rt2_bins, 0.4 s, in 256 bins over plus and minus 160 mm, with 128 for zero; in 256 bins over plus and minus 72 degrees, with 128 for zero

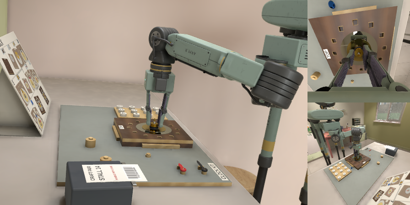R 611 19 65, 0 0 -100, -99 12 0, 23. Base. Camera 890 1080 383, -24 -94 -24, -97 22 11

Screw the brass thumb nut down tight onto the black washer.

0 128 128 128 128 128 42 255 128 128 128
